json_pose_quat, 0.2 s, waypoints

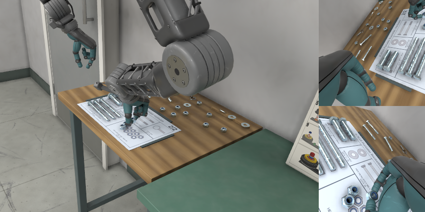R 205 -77 25, 0 0 -100, 87 49 0, 7, tips 18 31 107, 18 61 108, 6 45 63, -10 44 55. L 182 247 129, -8 5 -100, -84 54 10, 4, tips 15 -33 124, 16 -61 126, 6 -44 74, -10 -40 66. Base. Camera -296 -847 568, 55 70 -46, 80 -59 5
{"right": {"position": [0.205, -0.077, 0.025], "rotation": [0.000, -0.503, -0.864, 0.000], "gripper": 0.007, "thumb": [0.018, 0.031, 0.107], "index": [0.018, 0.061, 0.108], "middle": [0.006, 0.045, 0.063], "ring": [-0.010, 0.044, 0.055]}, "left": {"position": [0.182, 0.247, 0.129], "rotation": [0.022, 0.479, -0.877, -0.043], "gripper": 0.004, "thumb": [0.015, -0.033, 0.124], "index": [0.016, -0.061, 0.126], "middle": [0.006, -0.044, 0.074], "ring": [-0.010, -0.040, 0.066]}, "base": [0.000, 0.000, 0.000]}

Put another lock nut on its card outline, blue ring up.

{"right": {"position": [0.197, -0.068, 0.020], "rotation": [0.004, -0.490, -0.871, 0.000], "gripper": 0.000, "thumb": [0.018, 0.036, 0.104], "index": [0.019, 0.055, 0.105], "middle": [0.007, 0.045, 0.063]}, "left": {"position": [0.182, 0.246, 0.129], "index": [0.016, -0.060, 0.126], "ring": [-0.010, -0.041, 0.065]}}
